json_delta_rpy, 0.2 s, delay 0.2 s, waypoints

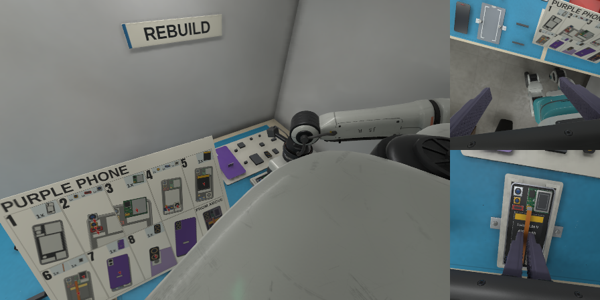R 198 -448 40, 0 -1 -100, -39 -92 1, 8. L 328 177 509, 0 0 -100, 0 -100 0, 128. Base. Head -51 44. Camera 122 -64 562, 45 -56 -69, -78 -63 0

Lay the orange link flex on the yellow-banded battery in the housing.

{"right": {"position": {"x": 1.0, "y": 0.2, "z": -2.9}, "rotation": {"roll": 1.3, "pitch": 1.7, "yaw": 0.0}}, "left": {"position": {"x": 0.0, "y": -0.3, "z": 0.2}}, "base": {"forward": -0.3, "left": 0.0, "turn_left": 0.0}, "head": {"pan": 0.5, "tilt": -0.2}}
